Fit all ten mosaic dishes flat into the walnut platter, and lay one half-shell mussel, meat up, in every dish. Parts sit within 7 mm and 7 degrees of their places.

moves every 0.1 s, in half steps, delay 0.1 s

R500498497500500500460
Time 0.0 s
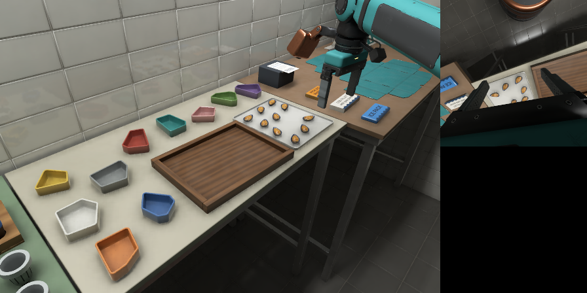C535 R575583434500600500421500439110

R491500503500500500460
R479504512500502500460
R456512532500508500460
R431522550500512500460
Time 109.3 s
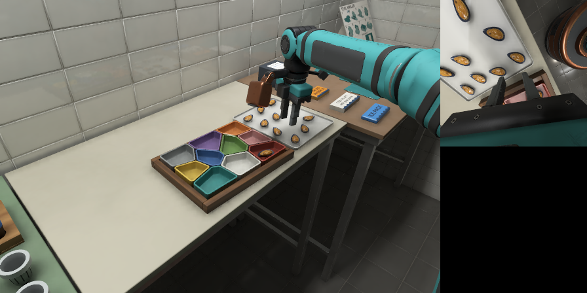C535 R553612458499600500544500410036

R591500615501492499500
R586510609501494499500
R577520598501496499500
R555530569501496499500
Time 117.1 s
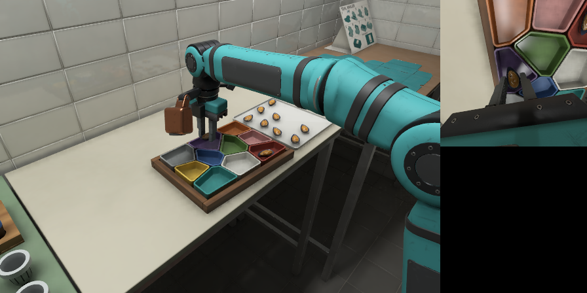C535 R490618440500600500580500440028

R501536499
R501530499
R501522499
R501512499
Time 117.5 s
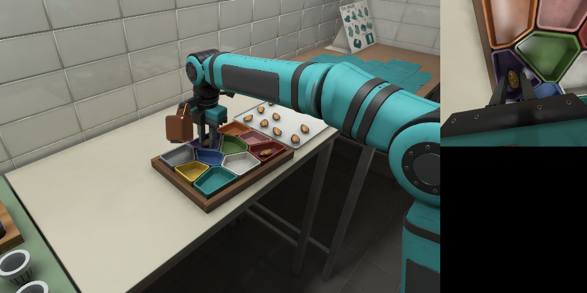C535 R490624440500600500580500440028

hold
hold
R501498499500502500500
hold
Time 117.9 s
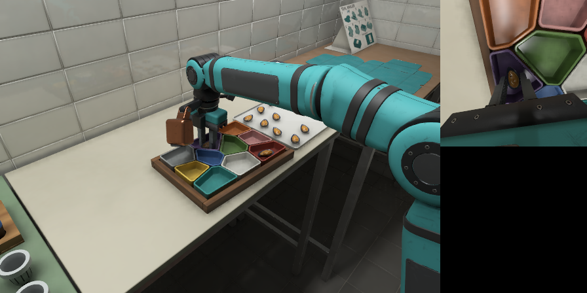C535 R490626440500600500580500440028

hold
R501498499500500500503
hold
hold
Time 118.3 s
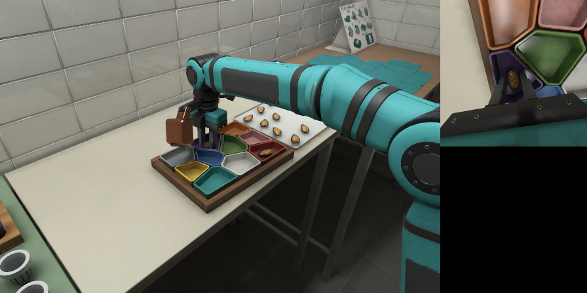C535 R490626440500600500580500439031

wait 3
R501484499
R501468499
R501450499
R503442503
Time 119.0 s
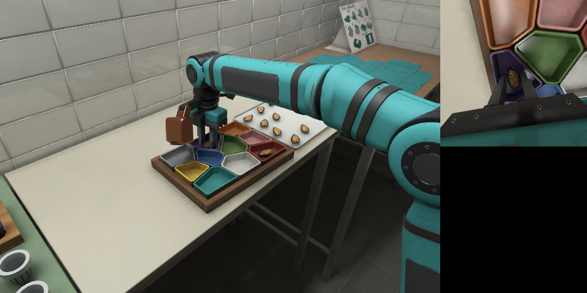C535 R490624440500600500580500440031

R519442523500498500500
R540448550500496500500
R563466580500494500500
R577482601500494500500
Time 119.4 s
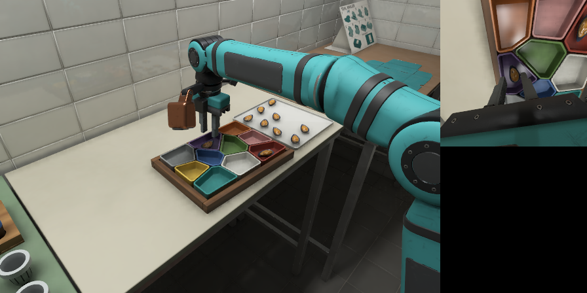C535 R493614444500600500580500440031

R584494613500492500500
R587496616501492499505
R588498615501490499500
R588498615501490499500
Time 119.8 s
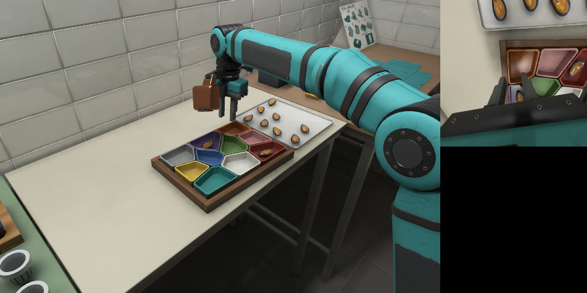C535 R507612463499600499583500444035

R588498615501490499500
R588498615501490499500
R588498615501490499500
R588498615501490499500
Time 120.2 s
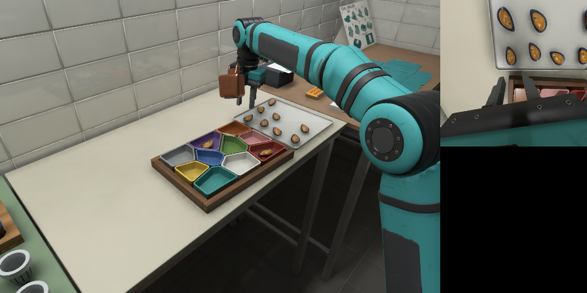C535 R522612484500600500586500450036

R588498615501490499500
R587500613501492499500
R581510608503494500500
R573520596500494500500
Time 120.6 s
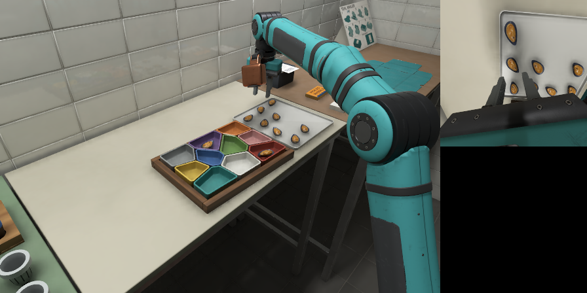C535 R537612505500600500589500455036

R551528567
R532532539501498499500
R512522513
hold
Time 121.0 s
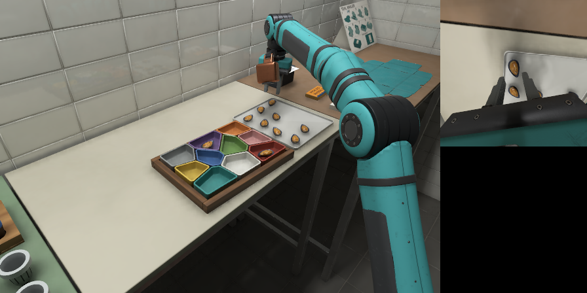C535 R547616518499600499590500457036

hold
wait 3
R497496497
hold
hold
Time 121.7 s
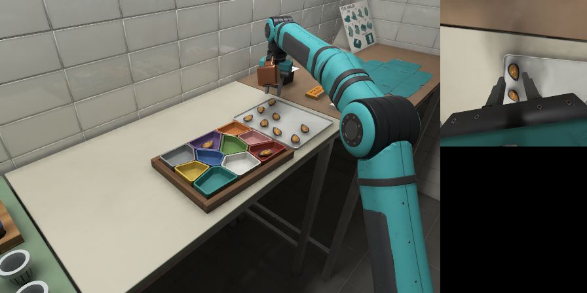C535 R548619519500600500590500457036

hold
R501510496500498500500
R504522496
R504534496500498500500
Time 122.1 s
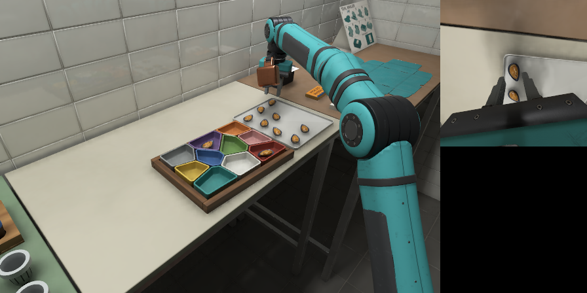C535 R548619519500600500591500458036

R503536497
R500528497
R500518497
R503508497
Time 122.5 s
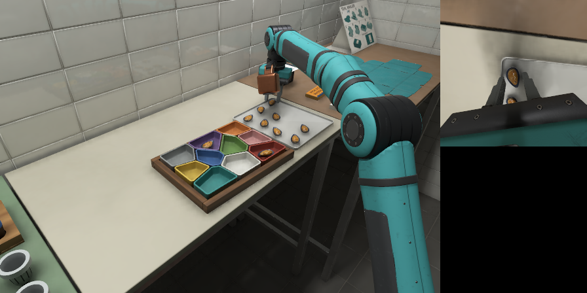C535 R549626519500600500591500458036

R506502494
R507498493
R507498493
R506500494
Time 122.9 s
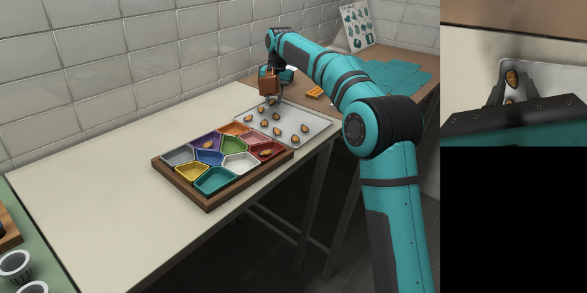C535 R549627519500600500591500458036

R503504497
R500504497
R500504497
R500502497
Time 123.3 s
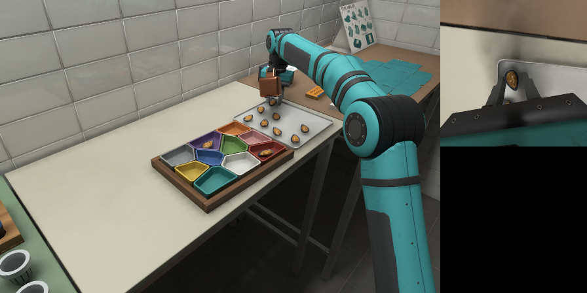C535 R550628519500600500591500458036

hold
hold
R500496497500500500497
hold
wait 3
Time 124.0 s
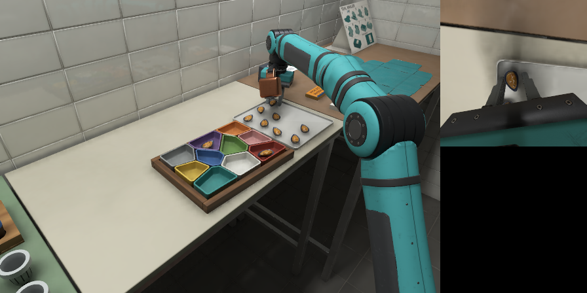C535 R550629519500600500591500458036

hold
R499498499500500500497
hold
R499498499500500500497
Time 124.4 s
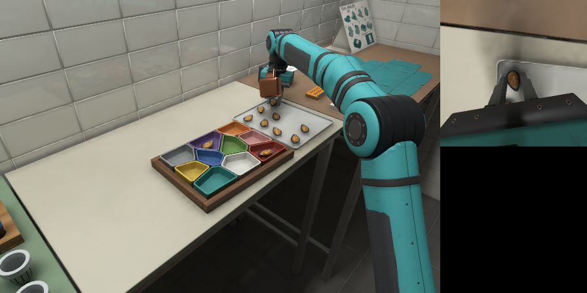C535 R550629519500600500591500458030

R500496497
R500496497501500501497
hold
hold
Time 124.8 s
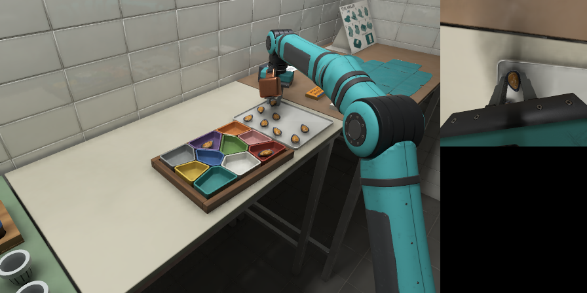C535 R550629519500600500591500458028

hold
R500488497
R500476497
R500464497
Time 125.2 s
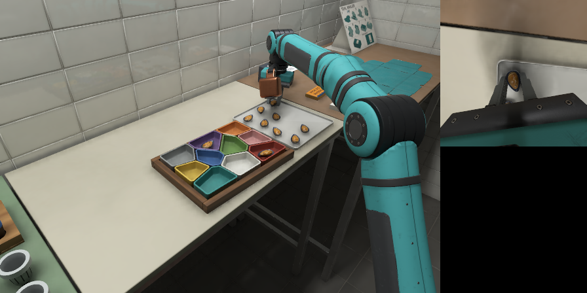C535 R550628519499600500591501458028

R497456494
R490444484500506500500
R481432469500514500500
R459438434500528500500
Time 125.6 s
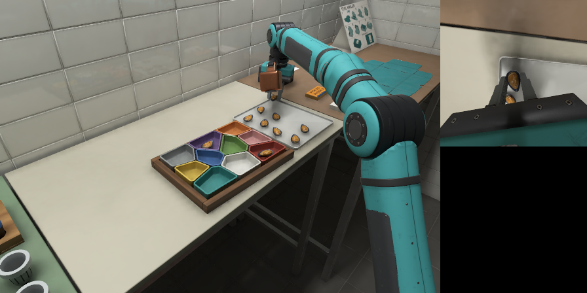C535 R550622518499600500591501458028

R438454404500540500500
R422474381500550500500
R418486377500554500500
R416494375500558500500
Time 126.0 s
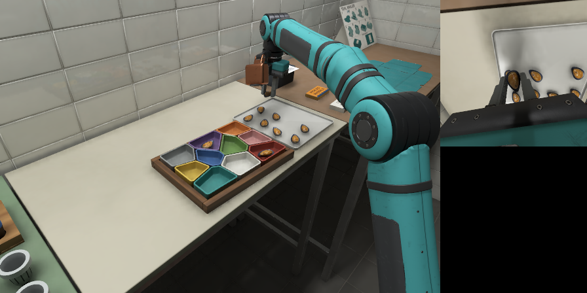C535 R542614507499600500582501443028

R416498375500560500500
R418498374500560500500
R419498373499556501500
R420502377499550501500
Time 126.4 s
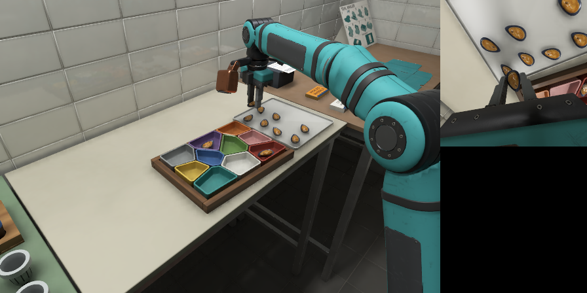C535 R528613485500600501556500417028

R426506385499542501500
R442516414500530500500
R463520444501518501500
R484516471
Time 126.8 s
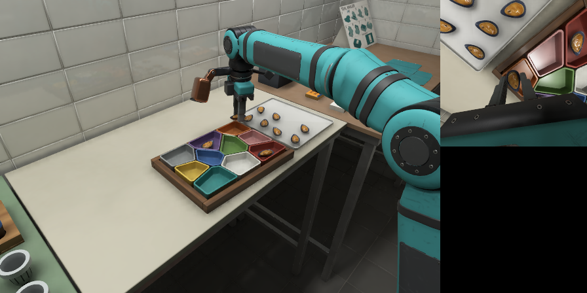C535 R513614462501600500528500404028

hold
R500498494499500501500
hold
hold
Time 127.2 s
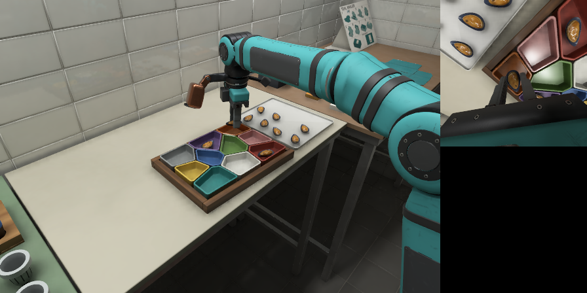C535 R511617459500600501524501403028

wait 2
R500498500
hold
R503498500
hold
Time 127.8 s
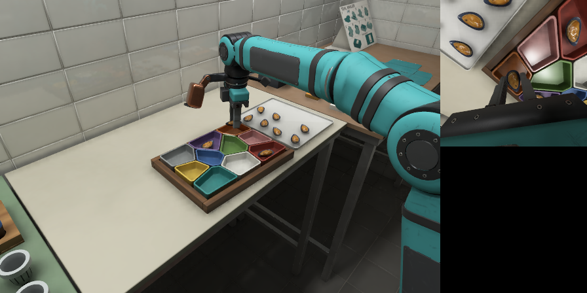C535 R511617459500600500524500403028

hold
hold
R500508497
R500520497
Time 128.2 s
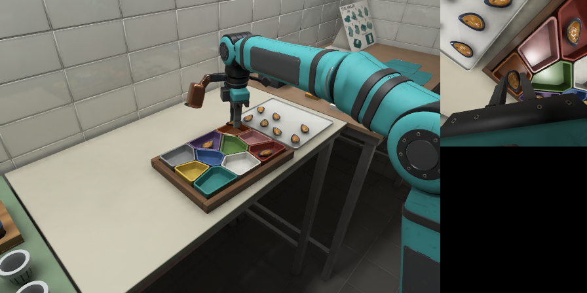C535 R511617459500600500524500403028

R501532499
R501536499
R501532499
R500522497
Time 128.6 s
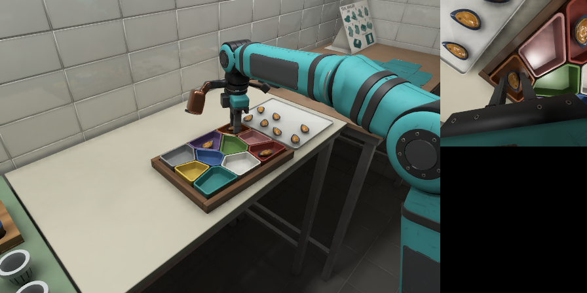C535 R511623459500600500524500403028

R500512497
hold
hold
hold
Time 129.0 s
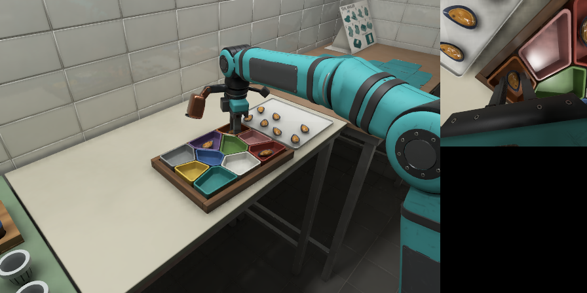C535 R511625459500600500524500403028

R501498499500500500503
hold
hold
hold
R500482497
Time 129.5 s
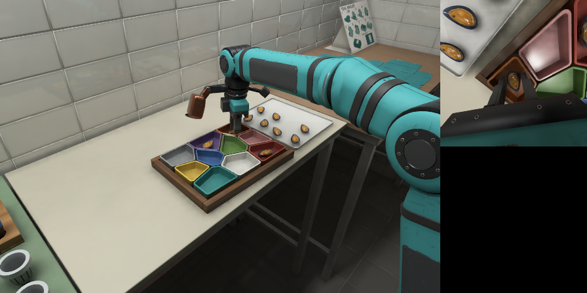C535 R511626459500600500524500403031

R500468497
R500450497
R503444503500498500500
R514444526500484500500
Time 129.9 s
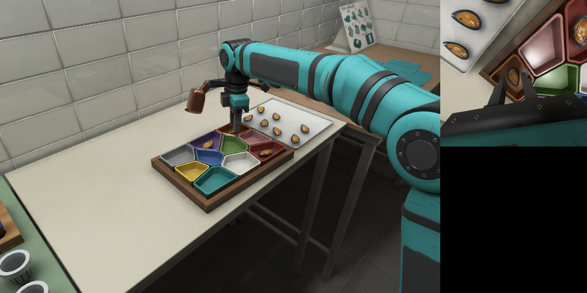C535 R511620459500600500524500403031

R527450554500464500500
R539466584500442500500
R546484603500426500500
R550504610501424499500
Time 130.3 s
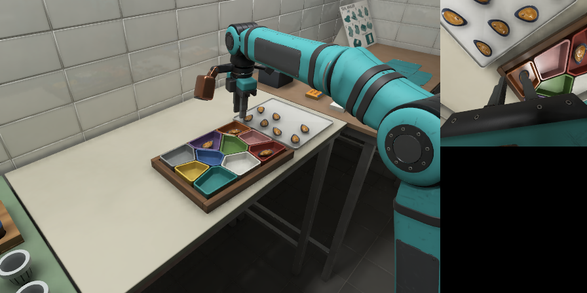C535 R516612470499600500547500412031

R548518601501428499505
R535530571501448499500
R520532541500466500500
R507522516
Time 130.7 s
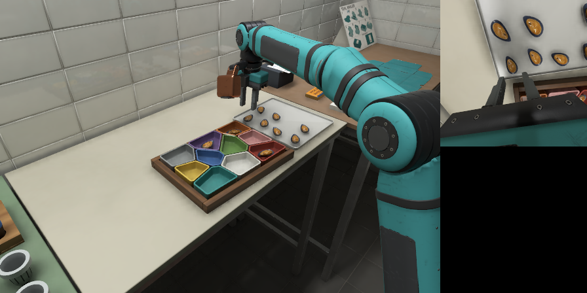C535 R523615485500600500576500435036

hold
R501502499501498499500
hold
hold
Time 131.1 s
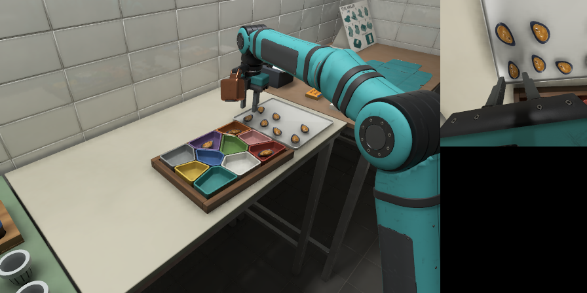C535 R524618488500600500581500441036

R500510497500496500500
R501524499500492500500
R501536499500490500500
R501542499
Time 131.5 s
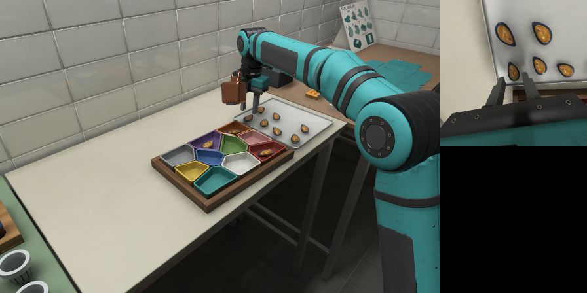C535 R524621488500600500582500443036

R500536497500496500500
R500528497
R500516497
R500506497
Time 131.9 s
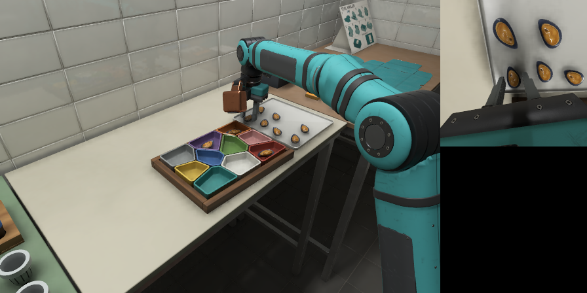C535 R524628488500600500584500445036

hold
R500498497
R500498497500500500497
hold
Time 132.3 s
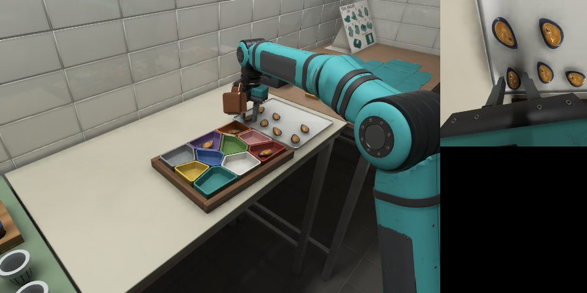C535 R524629488500600500584500445035

R500498497500500500497
hold
R500496497500500500497
hold
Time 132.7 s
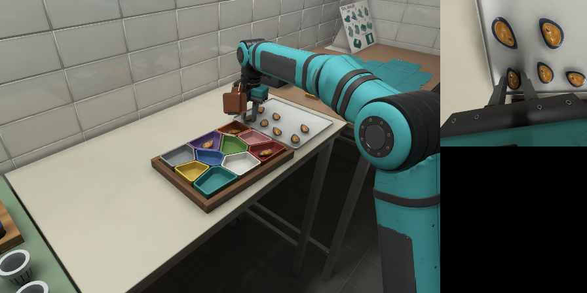C535 R524629488500600500584500445030

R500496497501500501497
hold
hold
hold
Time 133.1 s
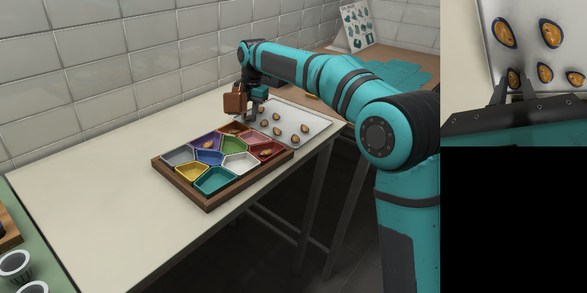C535 R524629488499600500584501445028

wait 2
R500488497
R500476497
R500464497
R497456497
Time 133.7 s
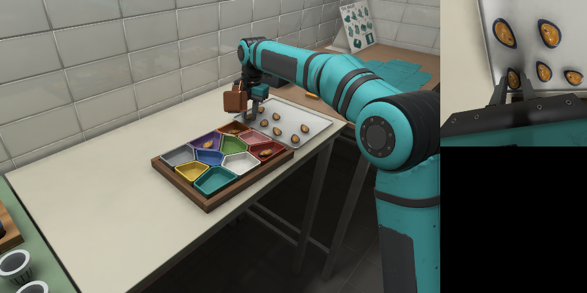C535 R524627488499600500584501445028

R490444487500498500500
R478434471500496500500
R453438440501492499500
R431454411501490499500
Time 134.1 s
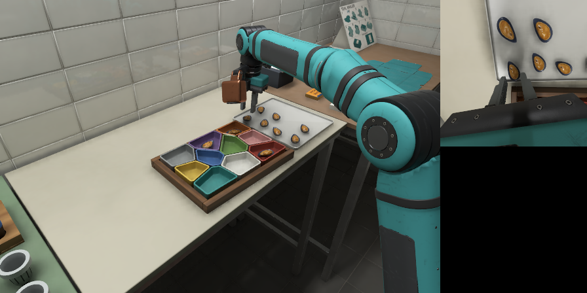C535 R522617485499600500585501447025

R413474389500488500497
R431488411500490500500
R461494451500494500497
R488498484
